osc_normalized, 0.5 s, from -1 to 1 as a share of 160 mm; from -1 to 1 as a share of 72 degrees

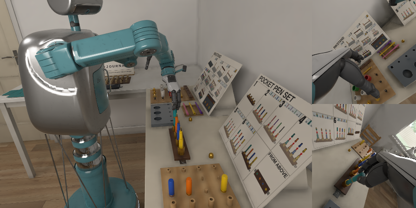R 471 -112 126, -2 -8 -100, 8 -99 7, 8, tips 16 35 124, 24 57 125, 6 58 125. L 409 238 225, 0 0 -100, -100 0 0, 96, tips 15 12 123, 21 -106 124, 4 -106 125. Base. Camera 388 -909 492, 0 92 -40, 100 -3 -7

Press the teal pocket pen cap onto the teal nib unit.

[0.000, -0.001, -0.050, -0.001, -0.002, 0.000, 1.00, 0.000, 0.016, -0.009, -0.003, -0.006, -0.003, 0.000, -0.006, -0.003, 0.000, 0.000, 0.000, 0.000, 0.000, 0.000, -1.00, 0.000, 0.000, 0.000, 0.000, 0.000, 0.000, 0.000, 0.000, 0.000, 0.000, 0.000, 0.000]
